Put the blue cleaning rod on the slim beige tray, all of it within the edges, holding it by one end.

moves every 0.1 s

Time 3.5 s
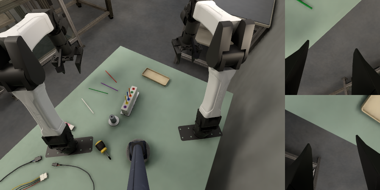C559 R557630379499600499401499489075 L411631362501600500401501488075

R500500500500500500496
R496500500503498502500
R488500500506495506496
R479499495511491510500
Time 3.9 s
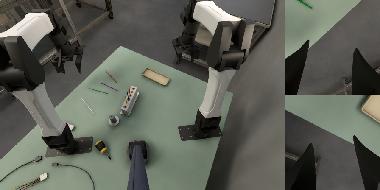C559 R556630379498600500401498488067 L411631362501600500401501488075

R469495487516488514496
R460489479521485517500
R454485473524483519496
R451484469525483520500
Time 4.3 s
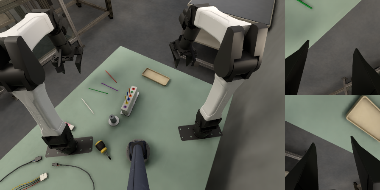C559 R548629371487599511403489477059 L411631362501600500401501488075

R450486466524484520496
R449489464523485520500
R448490463523486520495
R449491463522486520500
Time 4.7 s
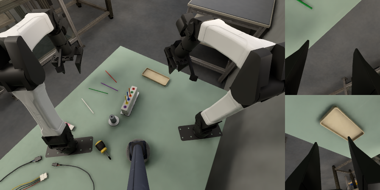C559 R537627359470592525410481460050 L411631362501600500401501488075

R450490462522487520496
R453490464522487520500
R456491466523488518496
R457491468523489518500
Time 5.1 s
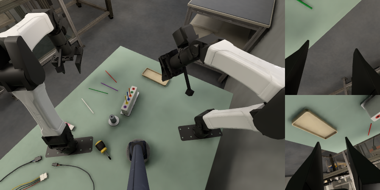C559 R526625347453581535420477445042 L411631362501600500401501488075

R457490469523489518496
R457490471523490519500
R457490473523490520496
R457490475523489521500
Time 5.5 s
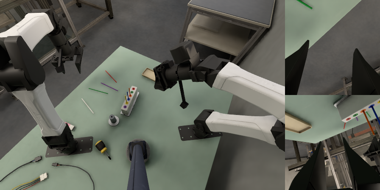C559 R515624336436566540433477430034 L411631362501600500401501488075

R458490477523489521496
R459488479523488521500
R459486482524488521496
R460487485524486521500
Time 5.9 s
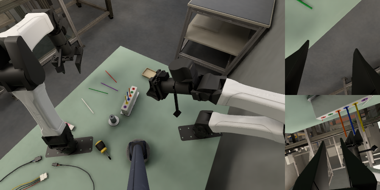C559 R505624327422549539447481417026 L411631362501600500401501488075

R460491487524484521500
R462495490522484519500
R466497493521484518500
R473499497517486514500
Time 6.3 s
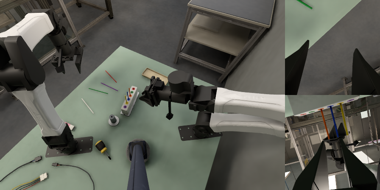C559 R497626324412533534460489409026 L411631362501600500401501488075

R480502500
R487501501509493508500
hold
hold
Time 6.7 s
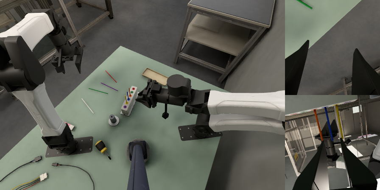C559 R494627324408525531466493406026 L411631362501600500401501488075

hold
R497498501502499502491
R491493504504499503500
R484486508505499506500
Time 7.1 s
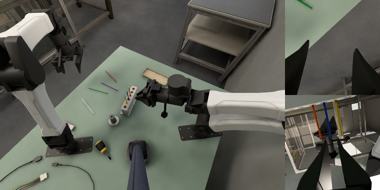C559 R493626324408523531467494406017 L411631362501600500401501488075

R476485512506499506500
R470484515
R467484517506500506500
R466483518506501506500
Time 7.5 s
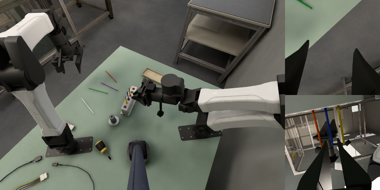C559 R487628327408524531467496406017 L411631362501600500401501488075

R471484516505501506500
R477487513504501505500
hold
hold
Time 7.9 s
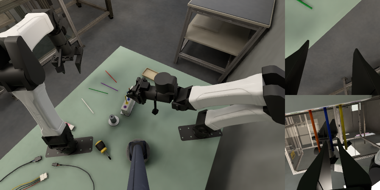C559 R482628329408523531467496406017 L411631362501600500401501488075

R491486506
R493486506503501504483
R493487505
hold
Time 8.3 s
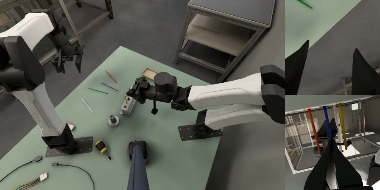C559 R482628329408522531467497406003 L411631362501600500401501488075

hold
hold
hold
R498490503502501500500
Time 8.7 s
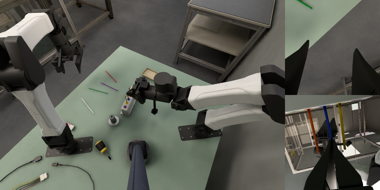C559 R482628329408522531467497406003 L411631362501600500401501488075

R502490500501501497500
R504481499500500496500
R505470499
R506461499500500496500
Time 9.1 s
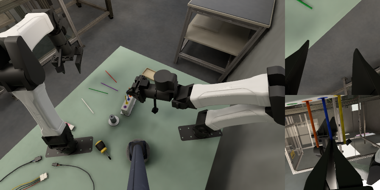C559 R482624329408523531468497405003 L411631362501600500401501488075

R507459499500501495500
R509465503499503490500
R512475508497505484500
R515487513496507477500
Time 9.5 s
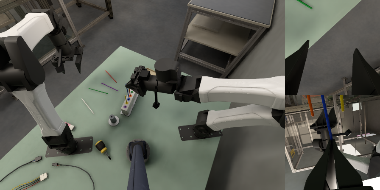C559 R482612330409525532466498406003 L411631362501600500401501488075

R519498517494508471500
R521508520493508467500
R524519524492508464500
R527525526491508462500
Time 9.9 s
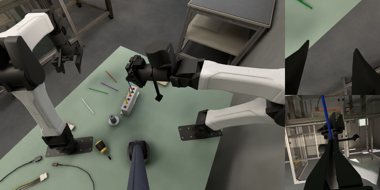C559 R484608335418544536460501408003 L411631362501600500401501488075

R530526528492508462500
R531525530492508463500
R532524533492508464500
R533526535492507465500
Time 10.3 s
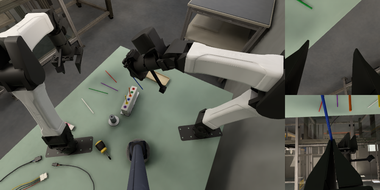C559 R488613344436567538455507411003 L411631362501600500401501488075

R534527537492507465500
R535529539492507465500
R536529539493507465500
R536529539493507465500
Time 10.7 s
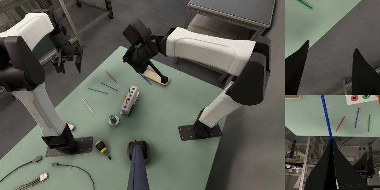C559 R494620355458583537451514414003 L411631362501600500401501488075

R537528539493507465500
R537529538492507465500
R537529537492507465500
R537530535492507465500
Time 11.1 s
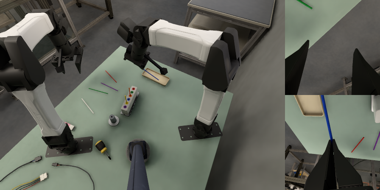C559 R501627366484593533450521416003 L411631362501600500401501488075

R536531533492508465500
R534531529492509465500
R531531527493510467500
R527531525493510469500
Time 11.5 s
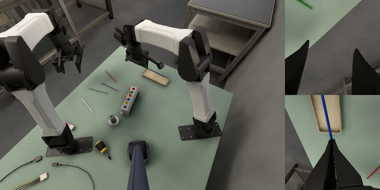C559 R506636375511596528451529418003 L411631362501600500401501488075

R522531523495509473500
R514529523498507481500
R507526522501505489500
R503518518
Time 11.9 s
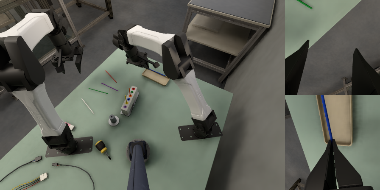C559 R509644380528593523452534419003 L411631362501600500401501488075

R501511514503502498500
hold
hold
R502512505501499498500
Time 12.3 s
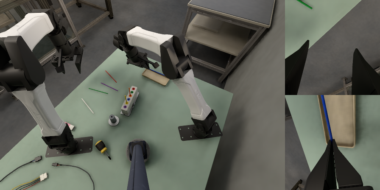C559 R509646382528593524451535420003 L411631362501600500401501488075

R504521502499498497500
R506529500499497496500
R508536498498497495500
R508537497498498495500
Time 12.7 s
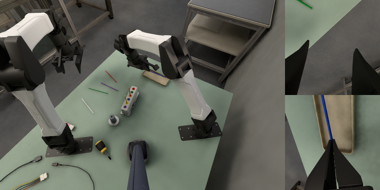C559 R510651381530593522453535419003 L411631362501600500401501488075

R506533500
R504527501500499497500
R504524501
R504519501499499497500
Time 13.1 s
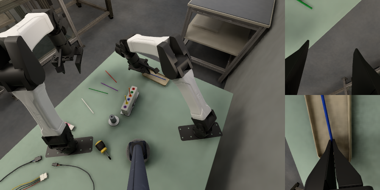C559 R511655380530593523454535419003 L411631362501600500401501488075

hold
hold
hold
R504512500499499497510
hold
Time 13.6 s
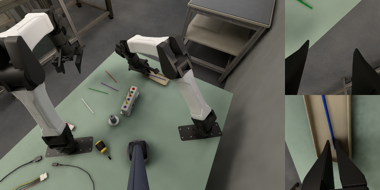C559 R511656381531592523454535419013 L411631362501600500401501488075

hold
R504512500
R505502500
R506485500500499498500
R506467500502499499512
R504449499505500501500
R501430500509501504526
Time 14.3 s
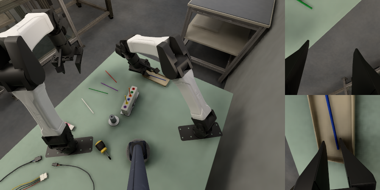C559 R512654380532592522455535418025 L411631362501600500401501488075

R497416501513501508500
R496413503515502510504
R496423503515501510500
R498443501511501507500
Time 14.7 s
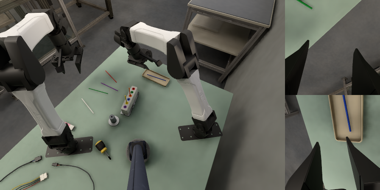C559 R511636381525592531451540422045 L411631362501600500401501488075

R500465499
R501480498
hold
hold
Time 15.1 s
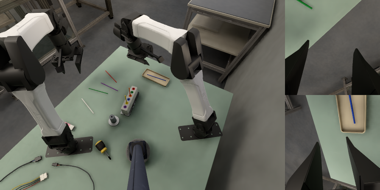C559 R511630381523591534450541424045 L411631362501600500401501488075

hold
hold
hold
hold
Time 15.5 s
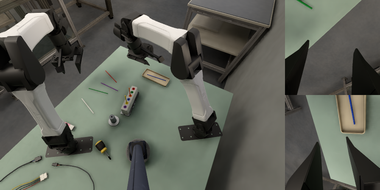C559 R511630381523591534450541424045 L411631362501600500401501488075

hold
hold
hold
